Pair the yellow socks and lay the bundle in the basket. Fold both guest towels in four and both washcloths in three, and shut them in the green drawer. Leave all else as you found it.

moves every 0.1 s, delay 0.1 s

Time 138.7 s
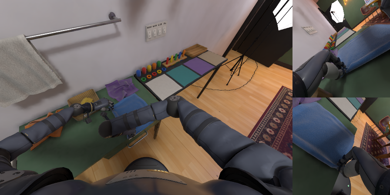C552 R467656297488599491578515561000t513537624i521551626m505552626r488546619l472549609e529588301 L433656341531592524428539443000t516464625i522450626m504450625r488453619l473451609e372591250 E500552

R497503497e498509494 L497504497500500501500
R499502498e500507495 L498502498
Re500505497
L500501500
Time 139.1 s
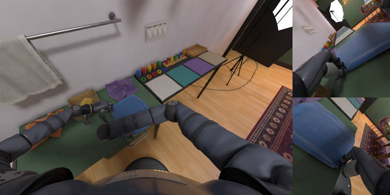C552 R466658296489599492578514561000t513537624i521551626m505552626r488546619l472549609e528592299 L431658340530593523427538443000t516464625i522450626m504450625r488453619l473451609e372591249 E500552

R500501500
hold
Rr500501501 Lt504464483m501509495
R500500499t504523490i499489495m499497497r499508502l499506501 L500499500t502475489i498510495m500501497r500493502l498493502
R499499499t502499498i500510500m499514500r499518503l498518502e501505497 L499499499t500500498i499488501m499485500r500484502l497481502
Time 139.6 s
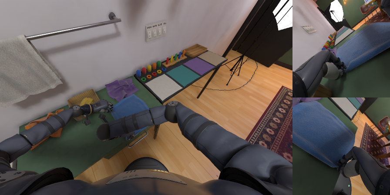C552 R466658296489599491578514561000t513537624i521551626m505552626r488546619l472549609e528592298 L431658340530593523427538443000t516464625i522450626m505449625r488453619l473451609e372591249 E500552

R499499499t502481500i500523500m499526501r499528502l499525501e501508495 L499499499t499518500i500476500m499474501r499474502l499474501
R500499499t502476501i499522500m500522500r500520500l501520499e501507496 L499498499t499523500i499475499m500478500r500480501
R499498499i499519499m500515499e501506496 Lm500486500
Rt500492501i500511499m501508499r500506499l502507498e500506496 L499498499t500508500i499493499m500496499r500493500l502494499
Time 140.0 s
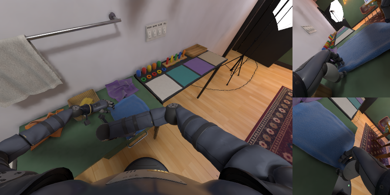C552 R466657296489599491578514561032t515524624i521569626m504573626r487572622l471572611e528595297 L431657339529593523427538443034t515476624i522429626m504427626r487429622l471426611e372591249 E500552

R499499500t500499500r500504500l501505499 Lt500501500m500499500
R499499499i500501500m500499500e500506496 L499499499i500501500
R499498499i500498500e501508494 L499499499
R499499499e501507495 L499498499
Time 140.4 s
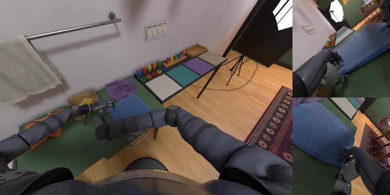C552 R465657295489599491578514561049t515516624i521580625m504580625r487578621l473579609e528597295 L430657339529593523427538443047t515484624i521422625m504422625r487422622l473420610e371590248 E500552

hold
hold
hold
R500497500 L500498500
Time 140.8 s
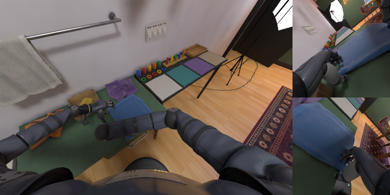C552 R465656295489599491578514561046t515516624i521578625m504578625r487578621l473579609e528599294 L430656339529593523427538443046t515484624i521423625m504422625r487422622l473420610e371590248 E500552

R500494500 L500495499
R501490500 L500490499500499500500
R501486500500499500500e500488509 L499485499
R501481501e498478515 L499480499500499500500
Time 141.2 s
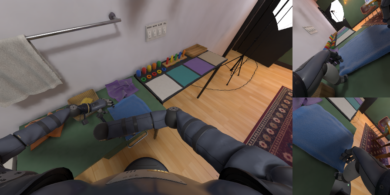C552 R465653295489599491578514562046t515516624i521577625m504578625r487578621l473579609e528598295 L430653339529593524428538442046t515484624i521423625m504422625r487422622l473420610e370588248 E500552

R501476501500498500500e498474516 L499477499500498500500
R502473501501497499500e498472515 L499474499500497500500
R504472502501495498500e498469515 L500471499500496499500
R507472505503493497500e500467515 L501472499500494498500
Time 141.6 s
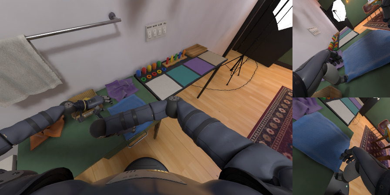C552 R466642295490599492575513565046t515516624i521577625m504578625r487578621l473579609e528587301 L429642338528593525430538440046t515484624i521423625m504422625r487422622l473420610e366581247 E500552

R510473509505491497500e502466514 L503473500500492498500
R514474513505490496500e508467514 L504474501501491498500
R517476516505491496500e511471512 L505476502501491497500
R518479517505492496500e514476510 L506479501501492497500
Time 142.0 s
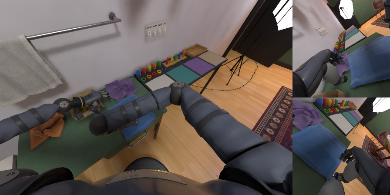C552 R472629301497600499565503576046t515516624i521577625m504578625r487578621l473579609e531569309 L430629339528591530440541431046t515484624i521423625m504422625r487422622l473420610e362569246 E500552

R518482517504492496500e517479509 L507482501500493497500
R519482517504492496500e519481508 L508483501500493497500
R522481519505492496500e523479508 L508481501500492497500
R524480521505491496500e527481507 L508480502501491497500
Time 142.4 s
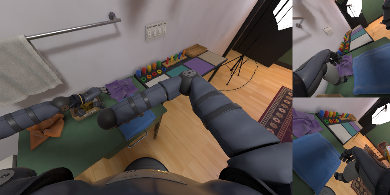C552 R481621310502600506555494584046t515516624i521577625m504578625r487578621l473579609e539560313 L434621339528590533450544425046t515484624i521423625m504422625r487422622l473420610e362566244 E500552

R525479522505490496500e528472506 L509479503501491498500
R524479522506491496500e524458504 L509478504501491498500
R523478521506491497500e522457500 L510478504501491497500
R522478519506491498500e528467499 L510478503501492497500
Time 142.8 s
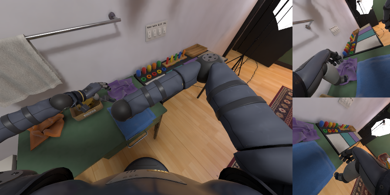C552 R490612319506599514543485589046t515516624i521577625m504578625r487578621l473579609e548549314 L437612341527588538461546420046t515484624i521423625m504422625r487422622l473420610e362570243 E500552

R523478518507491500500e530476496 L511478503502493498500
R523479518508492501500 L511478504502493498500
R523479518508492501500 L513479505502493498500
R522478519508492501500 L514478506502494499500
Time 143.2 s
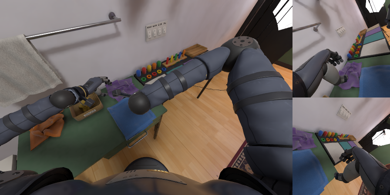C552 R500602327503597526531475592046t515516624i521577625m504578625r487578621l473579609e561536313 L442602343525586543472550418046t515484624i521423625m504422625r487422622l473420610e364575245 E500552

R522479519508492501500 L515479506502494499500
R523479518508492501500e538483486 L515479506502494498500
R524480518508492502500 L517479507502494498500
R524480519508492502500e542496481 L517479508502493499500
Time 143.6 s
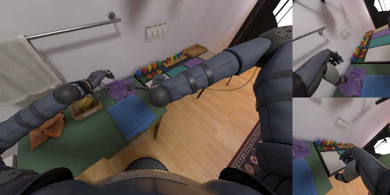C552 R510593336497593537519464591046t515516624i521577625m504578625r487578621l473579609e578529308 L448593346523584548481553417046t515484624i521423625m504422625r487422622l473420610e369584253 E500552

R524480519508492501500 L519480508502493499500
R524480519508492501500 L519480508502494498500
R522481518508492501500 L518481508501494498500
R521483517508493501500 L517482507501494499500
